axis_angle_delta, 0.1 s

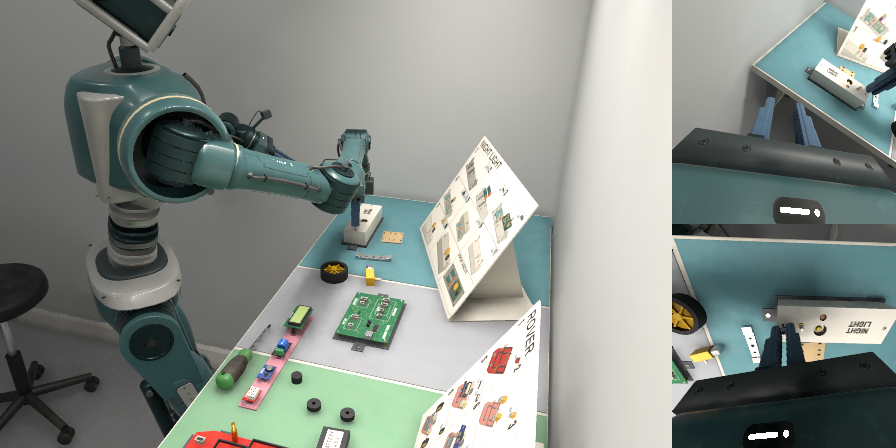R 516 17 70, 0 0 -100, 50 86 0, 8. L 457 295 139, 77 -29 -57, -34 -94 2, 27. Base. Camera -122 -1173 732, 39 80 -45, 90 -44 -1

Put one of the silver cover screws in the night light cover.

right position: -0.1 0.0 -0.4; gripper: 0.0
base: 0.0 0.0 0.0
